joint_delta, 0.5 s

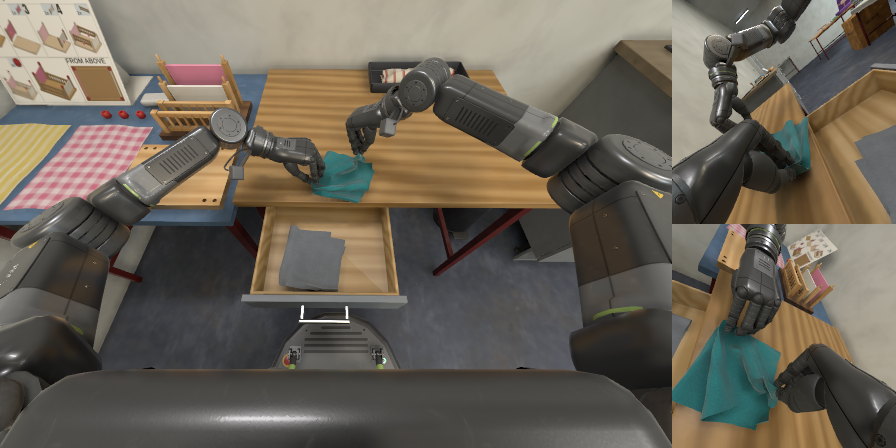R joints 85 32 -79 85 83 -56 -9, 580 -61 864, 5 -1 -100, 51 86 2, 0, tips 13 42 124, 21 53 126, 4 47 124, -13 47 121, -28 49 109. L joints 66 39 -64 88 112 -56 -58, 506 54 833, 2 -35 -94, -3 94 -35, 0, tips 14 -34 125, 22 -48 125, 4 -50 126, -13 -47 122, -28 -48 109. Torso joints 219. Base. Head 0 54. Camera 121 0 1287, 48 0 -87, 0 -100 0

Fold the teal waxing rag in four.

R485511492514467517541500t504515494i500488496m500499499r500500500l500500500 L499500500499500500499499t502480493i499507497m500505497r500501500l500499500 T501 B500500500
